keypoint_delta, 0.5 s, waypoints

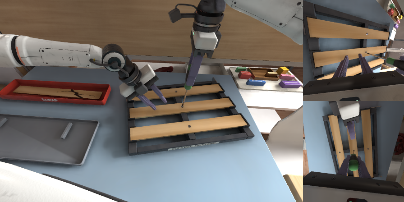R 137 297 371, -2 100 -1, 14 1 99, 29. L 29 415 356, 52 85 8, 80 -52 29, 41. Base. Head 16 48. Camera 497, 0 75 66, 100 0 0

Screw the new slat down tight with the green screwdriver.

R498499500528500537479499460 L500500500 B500500500
